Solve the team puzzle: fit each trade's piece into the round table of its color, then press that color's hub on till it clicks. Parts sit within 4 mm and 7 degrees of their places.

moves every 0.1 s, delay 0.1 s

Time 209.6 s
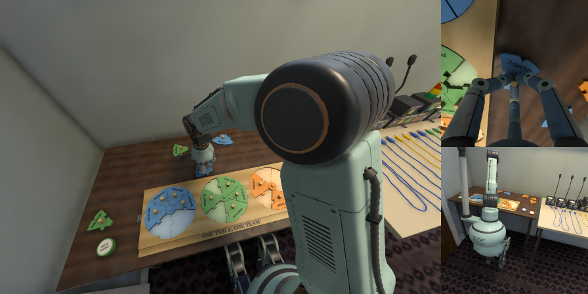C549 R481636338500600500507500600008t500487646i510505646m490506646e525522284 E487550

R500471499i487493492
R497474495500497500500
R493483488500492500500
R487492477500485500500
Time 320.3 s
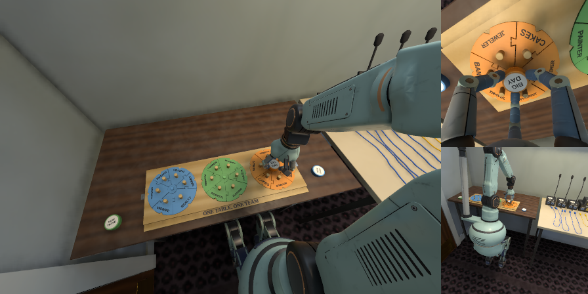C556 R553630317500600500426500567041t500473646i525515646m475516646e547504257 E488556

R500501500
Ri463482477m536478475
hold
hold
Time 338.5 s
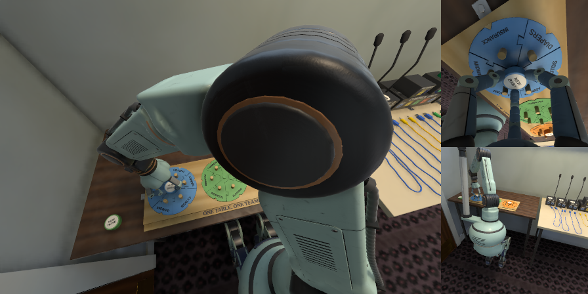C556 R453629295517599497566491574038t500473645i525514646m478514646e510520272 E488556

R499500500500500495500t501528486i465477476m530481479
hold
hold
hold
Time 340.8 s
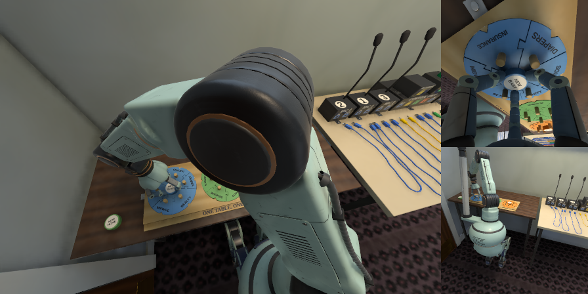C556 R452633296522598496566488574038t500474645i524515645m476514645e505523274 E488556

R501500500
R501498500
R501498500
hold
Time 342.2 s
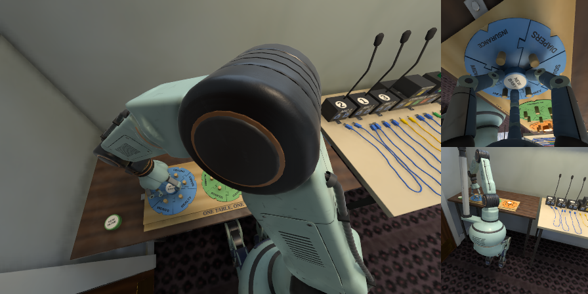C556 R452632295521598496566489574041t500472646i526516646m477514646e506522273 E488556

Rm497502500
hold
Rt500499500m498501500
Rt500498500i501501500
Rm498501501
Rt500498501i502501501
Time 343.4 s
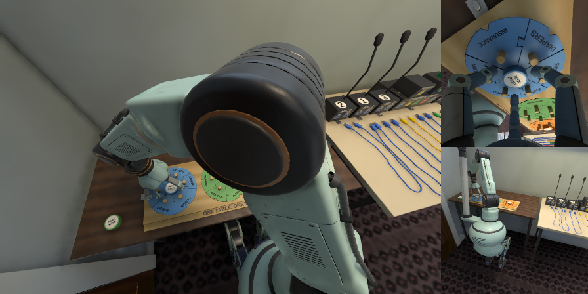C556 R452631295521598496566489574068t500458647i536521647m464521647e507522273 E488556

R498485499
R493489496500500501500
R486494491500499502500
R475498484500498503500
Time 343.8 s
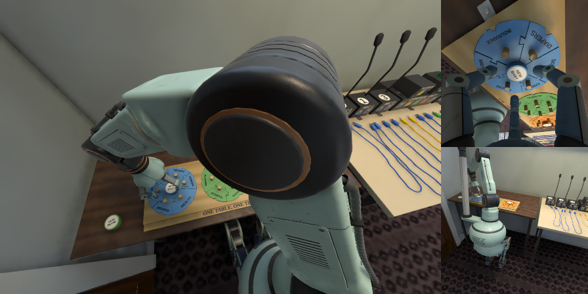C556 R450626294520598496566489574072t500456647i538522647m462522647e508520272 E488556

R466501478500497504500
R461503475500497506500
R459503474500497506500
R459503474501496506500
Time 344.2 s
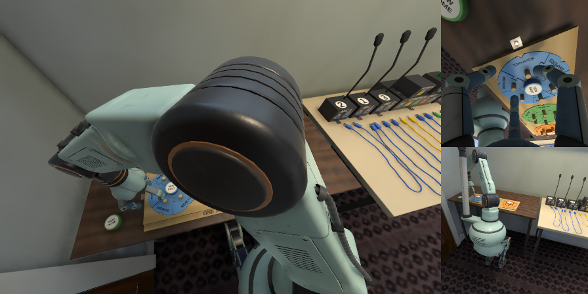C556 R435626285514599497563493577072t500456647i538522647m462522647e502523269 E488556

R459503474501496506500
R460503474501497506500
R462503475500497506500
R466502478500497505500
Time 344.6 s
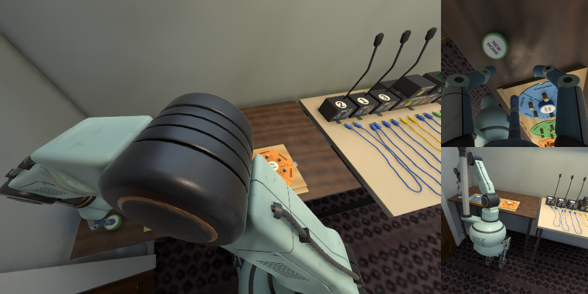C556 R417627273506600499559497580072t500456647i538522647m462522647e493528264 E488556

R473501483501498505500
R482501489
R490501493500499502500
hold
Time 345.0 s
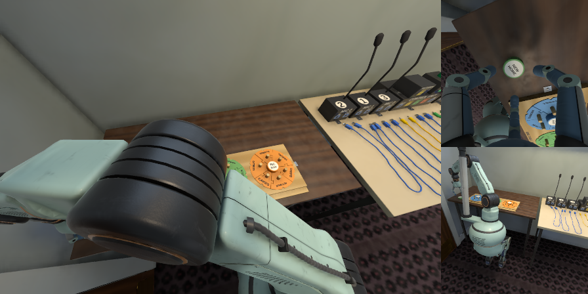C556 R407628267501600500557499582072t500456647i538522647m462522647e487532260 E488556

hold
hold
R499503501t500505500i496497500m504497500
R499507502
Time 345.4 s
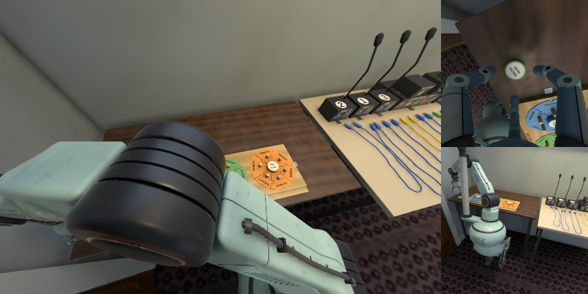C556 R406628266500600500557500582072t500456647i538522647m462522647e486533260 E488556

R499512502t500505500i495497500m504497500
R500515501t500505500i495497500m504498500
R500517500t500505500i495497500m505498500
R500514500t500505500i495497500m505498500
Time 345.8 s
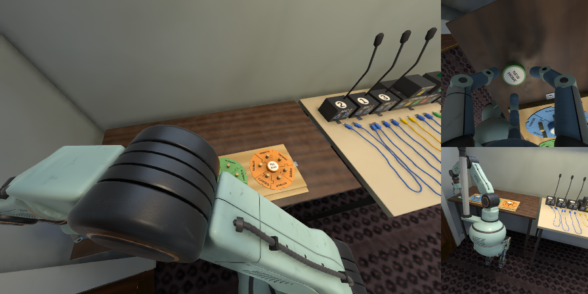C556 R406633267500600500557500582059t500463647i533519647m467519647e485535261 E488556

R500510500t500505500i495497500m504498500
R500506500t500505500i495497500m504497500
R500504500t500505500i495497500m504497500
Rt500505500i495497500m504497500
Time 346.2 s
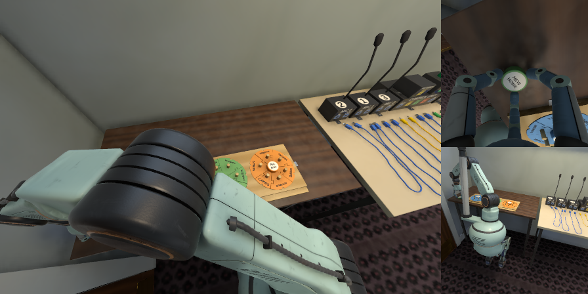C556 R406637267500600500557500582047t500469647i527515647m472516647e483536261 E488556

Rt500505498i493496497m507496498
Rt500517493i479488489m521488490
Rt500527487i467481480m533481481
Rt500530485i465479477m536480477
R500499500
R500494500
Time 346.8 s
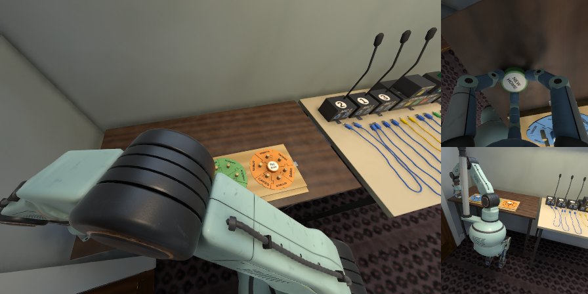C556 R406638267500600500557500582041t500472646i524515646m474515646e483536261 E488556

R500487500t500528486m534479478
R500479500m533481479
R501473500
R506475502
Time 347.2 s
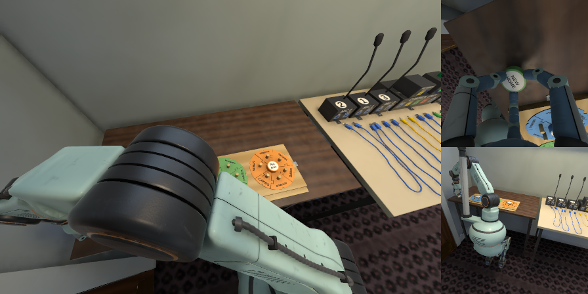C556 R406632267500600500557500582037t500476645i524512645m475513645e485534261 E488556

R514483506500501500500
R526491511500503500500
R538497516500504500500i466483478m534483479
R545499519500504499500
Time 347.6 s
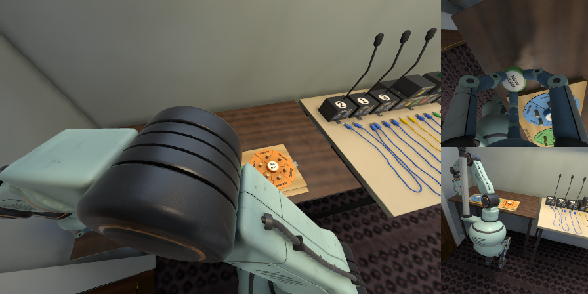C556 R412625270500600500558500581037t500476645i524511645m475512645e492528262 E488556

R548500520500504499500
R548500520500504500500
R550500520500504500500
R550499520500504499500
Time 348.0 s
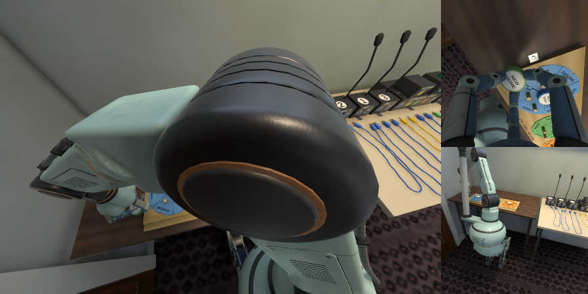C556 R432624278499600500563500577037t500476645i524512645m475513645e507518265 E488556

R549499520500504499500
R549500520500504499500
R548500520500504499500m535484479
R548500520500504499500
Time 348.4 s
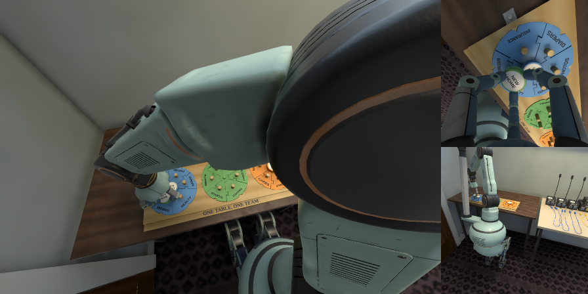C556 R454624287500600500568501573037t500476645i524512645m475513645e522512266 E488556

R548500520500504499500
R549500520501504499500
R549499520501504499500
R549499520500504499500
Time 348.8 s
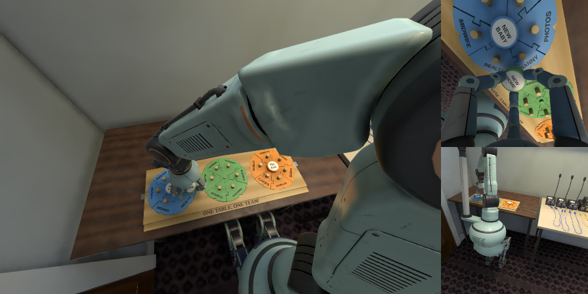C556 R475625295500600500572500569037t500476645i524512645m475513645e535508264 E488556

R547500520500504499500
R542500518501504499500
R536500515501503499500
R525502511500502499500
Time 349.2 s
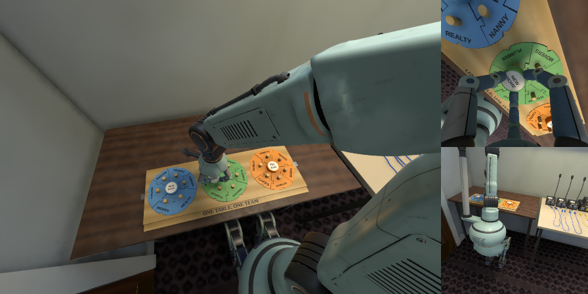C556 R495624303500600500576500564037t500476645i524512645m475513645e544505259 E488556

R515505507
R506510503
R501512501
R500510500
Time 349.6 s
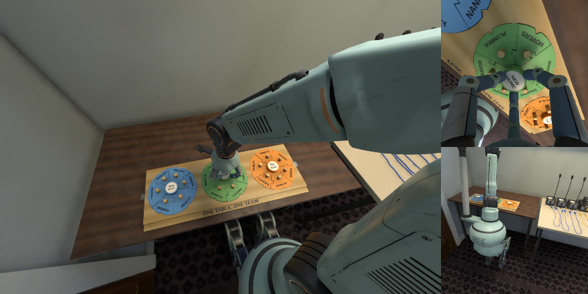C556 R503627307500600500578500563037t500476645i524512645m475513645e545505259 E488556

R500507500
R500504500
hold
hold
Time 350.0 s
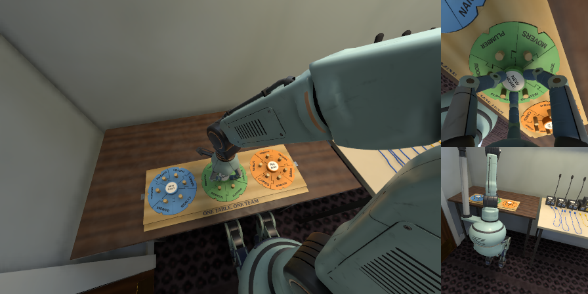C556 R503630307501600500578500563037t500476645i524512645m475513645e543506261 E488556

hold
R500496500t500513495i482490492m519491492
R500491500t500501500i499500500m501500500
R500486500t500501500i499500500
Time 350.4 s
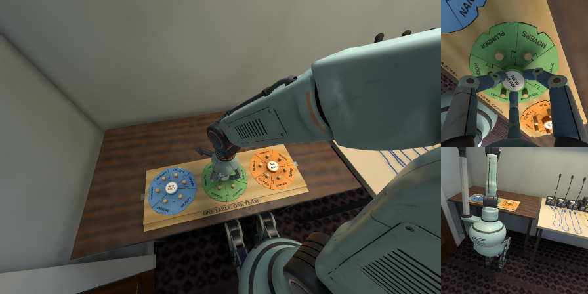C556 R503629307500600500578500563037t500475645i524511646m475513646e544506261 E488556

R499482499t500501500m501500500
R494483497t500497501i501502501
R488485495t500496501i502502501m499501501
R477488491t500496501i502502501
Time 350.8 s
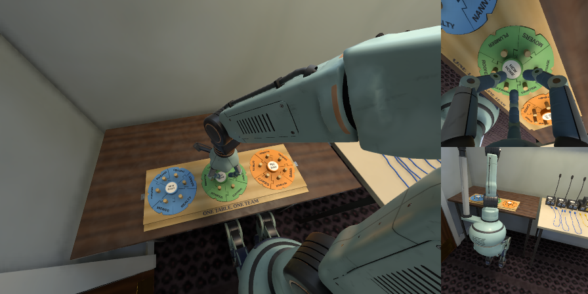C556 R500621306500600500578500563037t500475645i524512646m476513646e547504257 E488556

R466489486t500497501
R459488483t500498501i501501500m500501500
R456487482i500501500
R457488482i500501500
